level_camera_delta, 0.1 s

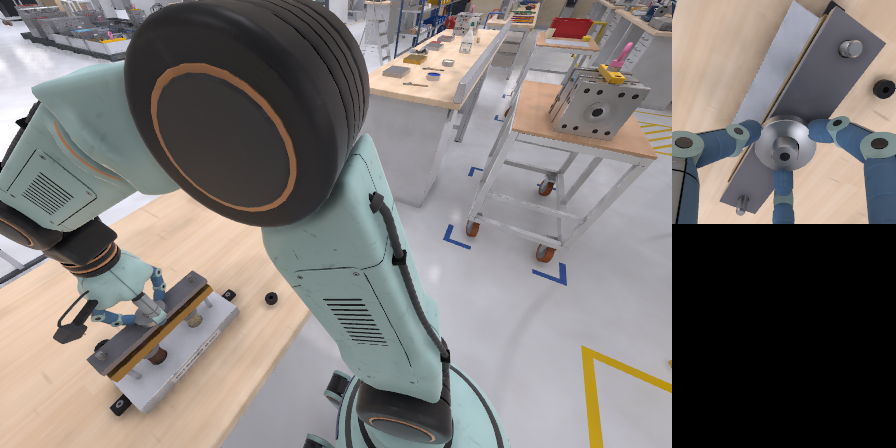R -347 452 229, -1 100 0, -86 0 50, 43, tips 0 -29 145, 26 15 145, -25 14 145. Base. Head -66 45. Camera 1467, 0 70 71, 100 0 0

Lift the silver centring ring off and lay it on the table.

R500490500500500500485t500521491i473484486m525486487 B500500500
